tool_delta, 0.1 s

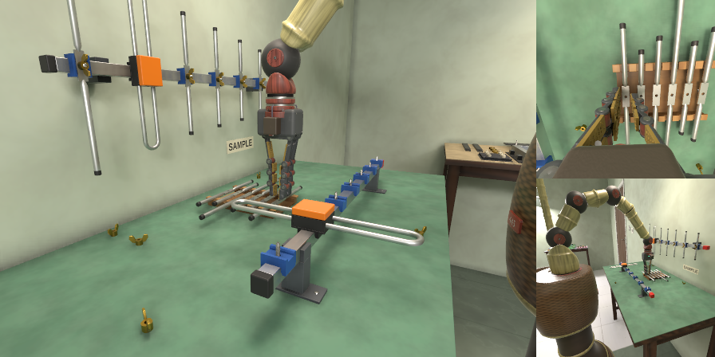R 25 194 647, -1 100 0, -87 0 49, 18. Base. Camera 246, 0 26 97, 100 0 0

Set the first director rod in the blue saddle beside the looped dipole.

R500500510 B500500500
